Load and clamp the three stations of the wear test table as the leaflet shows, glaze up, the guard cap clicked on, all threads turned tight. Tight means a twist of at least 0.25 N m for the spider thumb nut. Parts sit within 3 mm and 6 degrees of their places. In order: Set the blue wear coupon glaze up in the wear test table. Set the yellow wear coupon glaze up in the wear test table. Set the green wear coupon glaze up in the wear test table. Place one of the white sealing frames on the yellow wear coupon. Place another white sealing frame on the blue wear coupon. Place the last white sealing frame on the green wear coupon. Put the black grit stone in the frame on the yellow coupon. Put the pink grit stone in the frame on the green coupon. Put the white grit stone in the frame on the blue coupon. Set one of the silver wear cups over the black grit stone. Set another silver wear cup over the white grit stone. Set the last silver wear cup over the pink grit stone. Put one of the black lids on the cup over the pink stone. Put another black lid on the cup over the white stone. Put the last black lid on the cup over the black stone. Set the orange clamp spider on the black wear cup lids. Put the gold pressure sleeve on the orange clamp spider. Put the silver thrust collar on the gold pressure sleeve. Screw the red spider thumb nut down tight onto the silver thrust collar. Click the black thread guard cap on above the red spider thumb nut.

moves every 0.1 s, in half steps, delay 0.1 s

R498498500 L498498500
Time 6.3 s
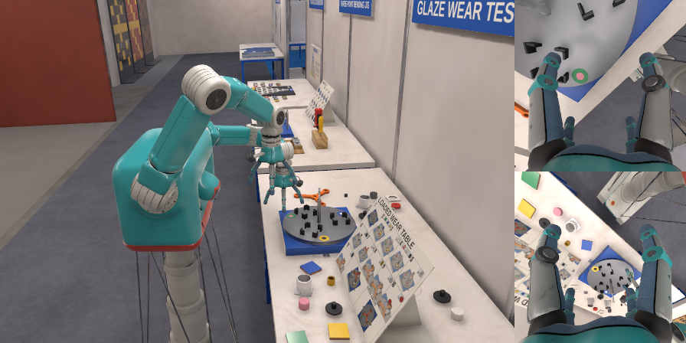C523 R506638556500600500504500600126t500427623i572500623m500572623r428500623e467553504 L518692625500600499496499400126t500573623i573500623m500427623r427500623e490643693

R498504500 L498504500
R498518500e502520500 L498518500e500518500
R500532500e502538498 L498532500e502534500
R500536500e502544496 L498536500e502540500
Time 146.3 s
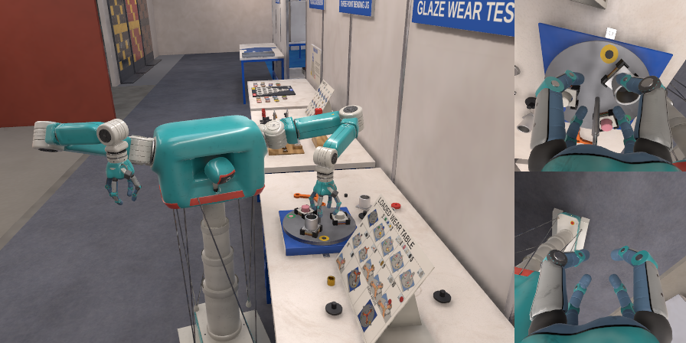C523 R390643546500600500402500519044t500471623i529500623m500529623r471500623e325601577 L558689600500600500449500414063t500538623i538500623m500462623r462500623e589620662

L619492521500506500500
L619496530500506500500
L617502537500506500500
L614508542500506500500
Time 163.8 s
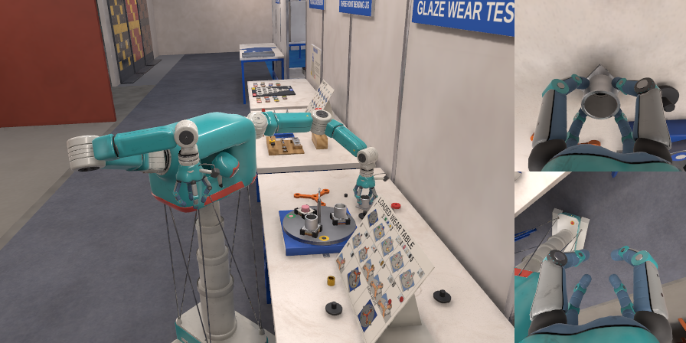C523 R445643536500600500406500467044t500471623i529500623m500529623r471500623e374600529 L611718673500600500569500428045t500530622i529500622m500472622r471500622e565640724

hold
hold
L491470496
L478442490500502500500
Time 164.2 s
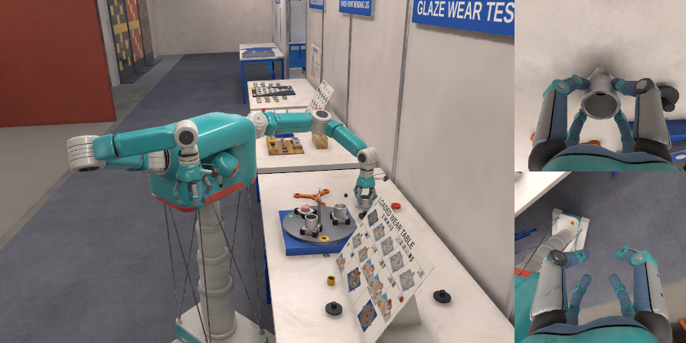C523 R445643536500600500406500467044t500471623i529500623m500529623r471500623e374600529 L611718673500600500569500428042t500529622i528500622m500473622r472500622e565640724

L454426477500504498500
Re500500502 L429424466500506500500e494454518
L413428457500508500500
L404436451500508500500
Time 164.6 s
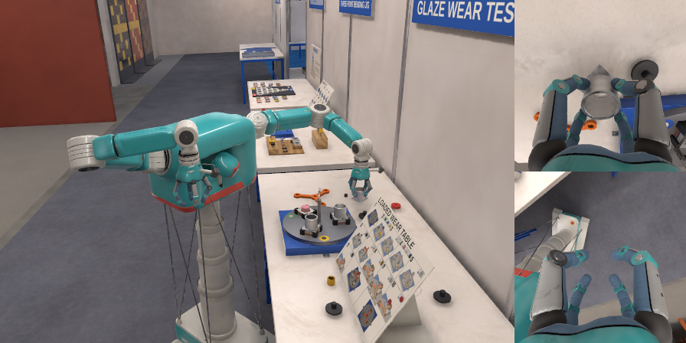C523 R445643536500600500406500467044t500471623i529500623m500529623r471500623e374600529 L601705669500600500567500426042t500529622i528500622m500473622r472500622e564632728

L399444448500508500500
L397452446498508502500
L394462445498510502500
L392470443500510500500
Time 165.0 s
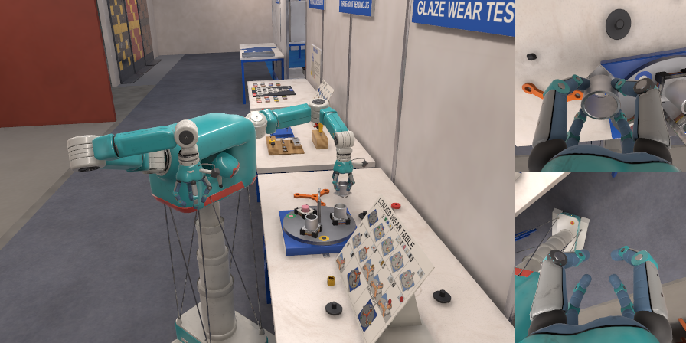C523 R445643536500600500406500467044t500471623i529500623m500529623r471500623e374600529 L579693657500600500562500422042t500529622i528500622m500473622r472500622e564627727

L390480444500508500500e515502448
L390490444500508500500e517504437
L399502450500508502500
L415512457500506502500
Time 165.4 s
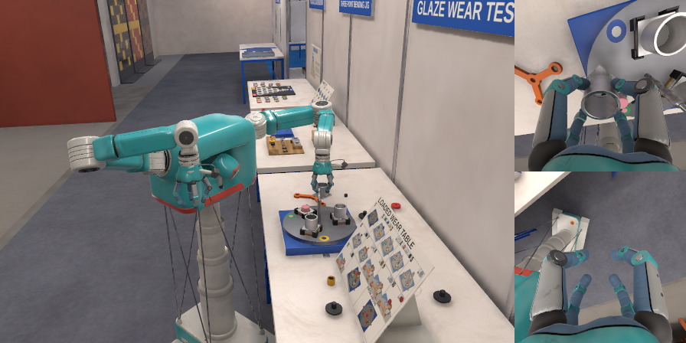C523 R445643536500600500406500467044t500471623i529500623m500529623r471500623e374601529 L556689645501600500556500417042t500529622i528500622m500473622r472500622e567627716

L436518469500504500500
L457516479498502500500
L478510490
hold
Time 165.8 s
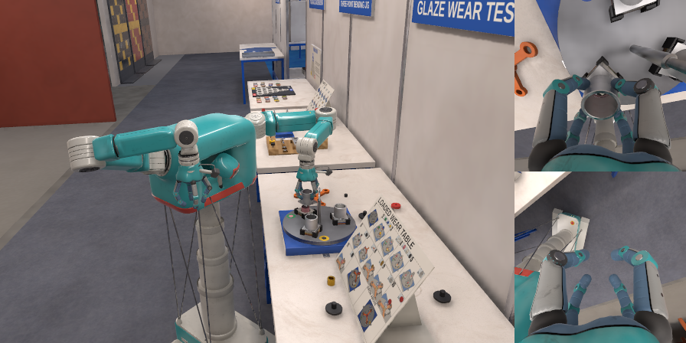C523 R445643535500600500406500467044t500471623i529500623m500529623r471500623e374600529 L541692637500600500554500416042t500529622i528500622m500473622r472500622e569631704

L498498500
hold
L500498500500502500500
L500504502500506500500
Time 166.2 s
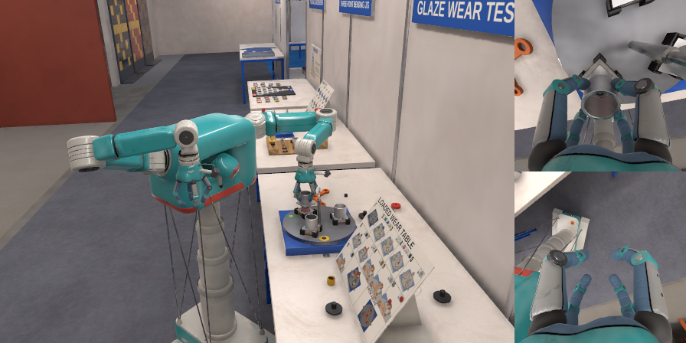C523 R445643536500600500406500467044t500471623i529500623m500529623r471500623e374600529 L540693637500600500554500416042t500529622i528500622m500473622r472500622e569632703

L499510504500508500500
L498512502
L498510500500502500500
L498508500
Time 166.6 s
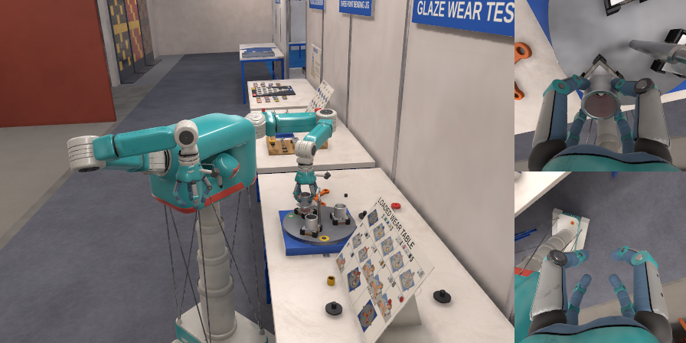C523 R445643536500600500406500467044t500471623i529500623m500529623r471500623e374600529 L540695637500600500550500414042t500529622i528500622m500473622r472500622e569633704

L500508502
L500508502
L498506500
L498506500
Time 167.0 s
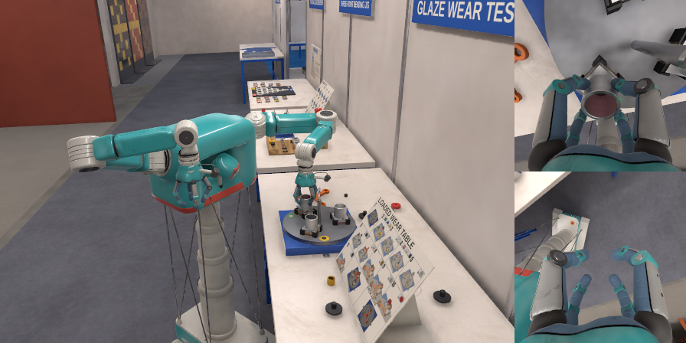C523 R445643536500600500406500467044t500471623i529500623m500529623r471500623e374600529 L540698637500600500550500413042t500529622i528500622m500473622r472500622e569635703

L498506500
L498504502
L500502502
L500504502
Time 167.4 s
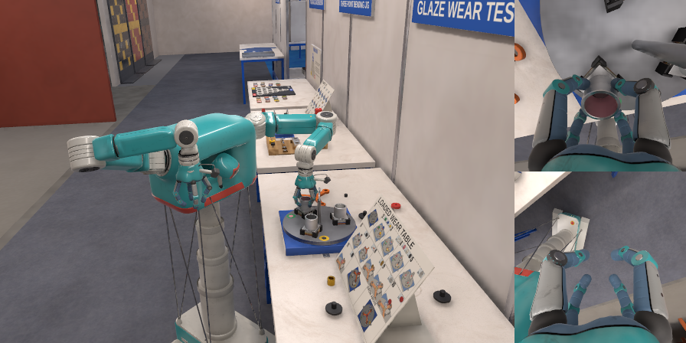C523 R445643536500600500406500467044t500471623i529500623m500529623r471500623e374600529 L540700637500600500550500413042t500529622i528500622m500473622r472500622e569636703

L498504500
L498502500
hold
hold
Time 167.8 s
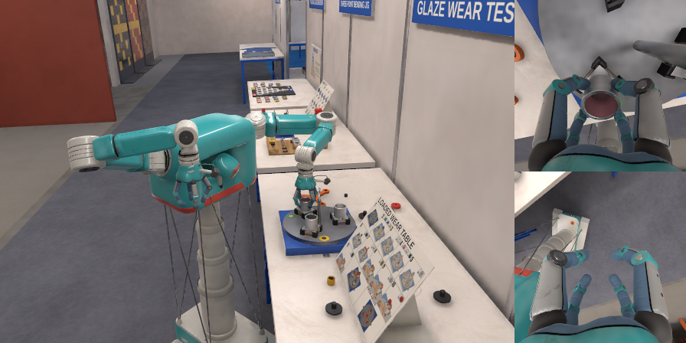C523 R445643536500600500406500467044t500471623i529500623m500529623r471500623e374600529 L540701637500600500550500413042t500529622i528500622m500473622r472500622e569636703

Lt500490496i484501494m500514495r515501494
Lt500499500i499500500m500501500r501500500
Lt500501500i501500500m500499500r499500500
Lt500502500i502500500m500498500r498500500
Lt500503500i503500500m500497500r497500500
Lt500504500i503500500m500497500r497500500
Lt500502500i503500500
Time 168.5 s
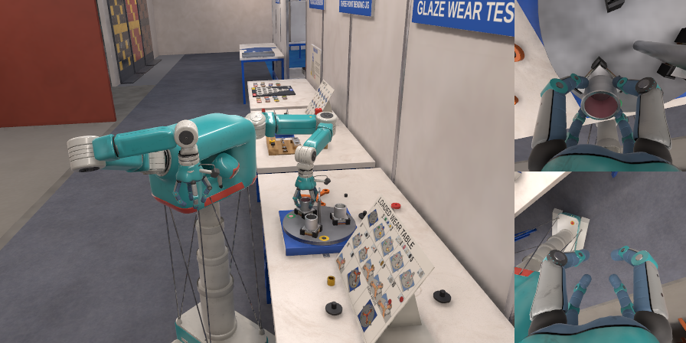C523 R445643536500600500406500467044t500471623i529500623m500529623r471500623e374600529 L540701637500600500550500413050t500532622i531500622m500469622r468500622e569637703

Lt500502500i504500500m500497500r497500500
Lt500502501m500496501
Lr497500501
L498482500i502500501
L498454500t500501500
L519436504t500491500i492500500m500508500r508500500
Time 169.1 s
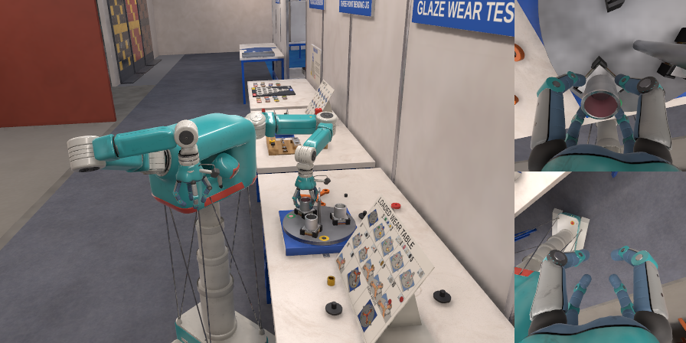C523 R445643536500600500406500467044t500471623i529500623m500529623r471500623e374600529 L540700637500600500550500413058t500536623i536500623m500465623r464500623e569636703

L553438509t500488500i488500500m500512500r512500500
L585466515t500488500i488500500m500512500r512500500
L606504518t500496499i494500499m500506499r506500499
L617532520t500489496i484500494m500516494r516500494
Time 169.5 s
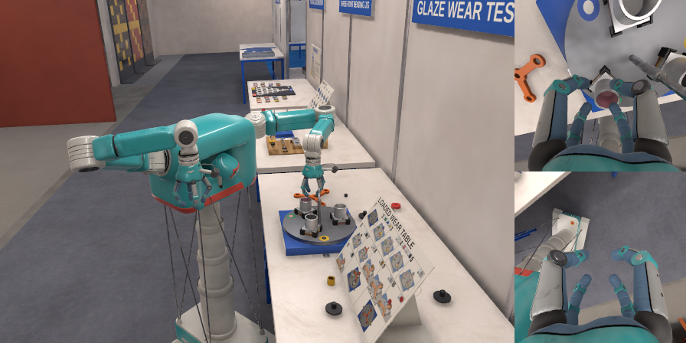C523 R445643536500600500406500467044t500471623i529500623m500529623r471500623e374600529 L551689639500600500550500413038t500525623i527500623m500474623r473500623e569629709

L619542520t500497499i496500499m500503499r504500499e498510519
L619544520t500491496i487500495m500512495r513500495
L617544520t500504502i505500503m500495503r495500503
L610546519
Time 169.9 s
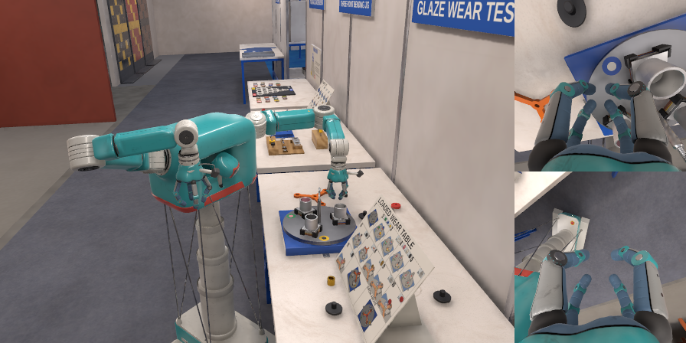C523 R445643536500600500406500467044t500471623i529500623m500529623r471500623e374600529 L577697643500600500550500413021t500518621i517500620m500483620r483500620e568632714

L600540518
L579534514502500500500t500502501
L557528510
L534518505
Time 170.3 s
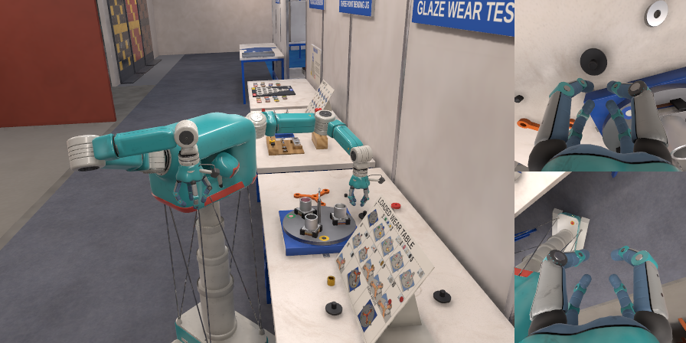C523 R445643536500600500406500467044t500471623i529500623m500529623r471500623e374600529 L599707646499600500550501413030t500522623i522500623m500479623r478500623e568637711

L513506503
hold
hold
hold
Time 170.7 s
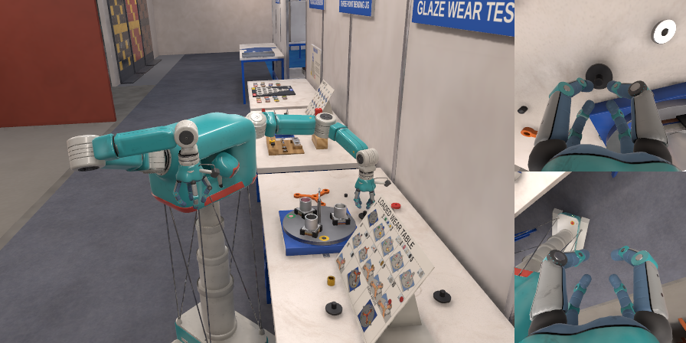C523 R445643536500600500406500467044t500471623i529500623m500529623r471500623e374600529 L603710647500600500550501413031t500522623i522500623m500478623r478500623e569639709

L506516501
L511534502
L507536503
L502526502
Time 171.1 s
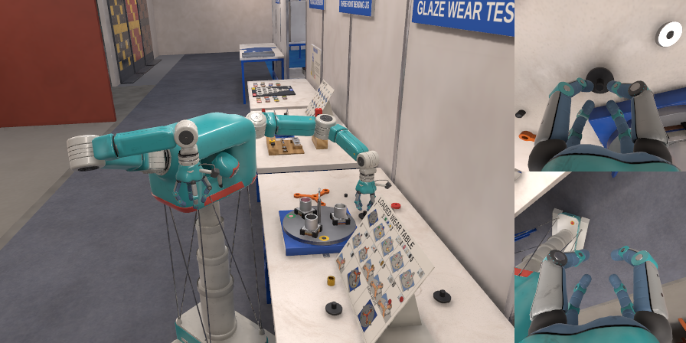C523 R445643536500600500406500467044t500471623i529500623m500529623r471500623e374600529 L605714647500600501550501413031t500522623i522500623m500478623r478500623e568641707

L498520502
L498514500t500496500i496500500m500504500r504500500
L498508500t500495500i495500500m500505500r505500500
L498504500t500497500i497500500m500503500r503500500
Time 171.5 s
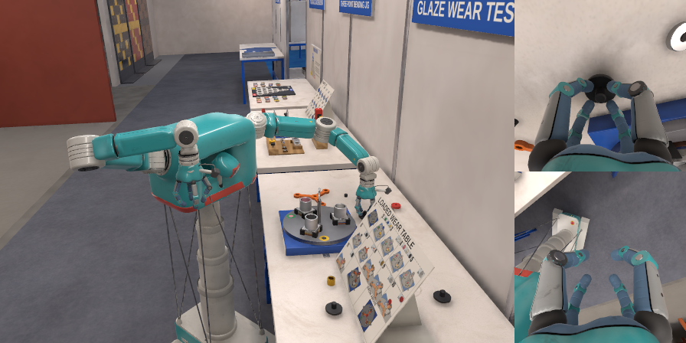C523 R445643536500600500406500467044t500471623i529500623m500529623r471500623e374600529 L605719647500600500550500413029t500522623i522500623m500479623r478500623e568644706

L498502500t500496498i493500497m500506497r507500497
Lt500499500i499500500m500501500r501500500
L500498502t500495498i492500497m500507497r508500497
Lt500493497i489500495m500511495r511500495
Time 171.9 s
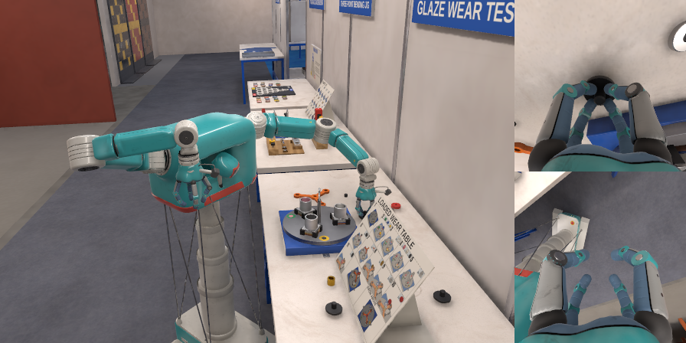C523 R445643536500600500406500467044t500471623i529500623m500529623r471500623e374600529 L605720647500600501550500413019t500517622i516500622m500484622r484500622e568645706

Lt500489495i484500492m500516492r516500492
Lt500490495i485500492m500514492r515500492
hold
Lm500513493
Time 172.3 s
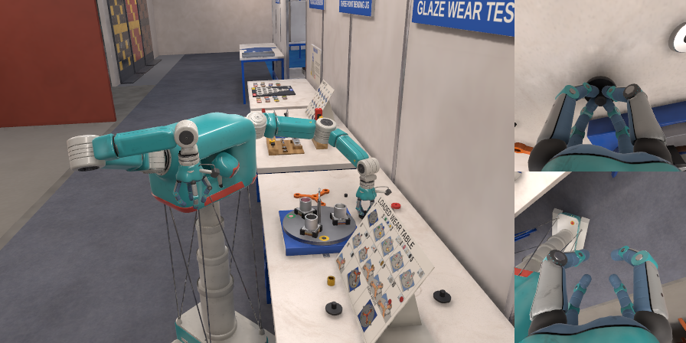C523 R445643536500600500406500467044t500471623i529500623m500529623r471500623e374600529 L605720647500600501550500413011t500513621i512500621m500488620r488500621e568645706

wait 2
L490466500
L479436496
L453414492
L428408489
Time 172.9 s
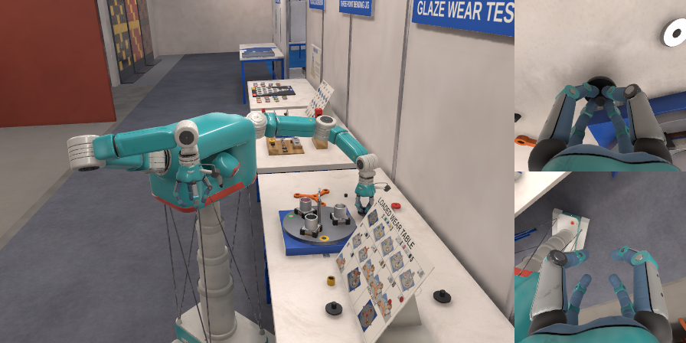C523 R446643535500600500406500467044t500471623i529500623m500529623r471500623e374600529 L603713647500600500550500413011t500513621i512500621m500488620r488500621e568641708

L411408486
L399416485500500500500
L390426485
L384436482
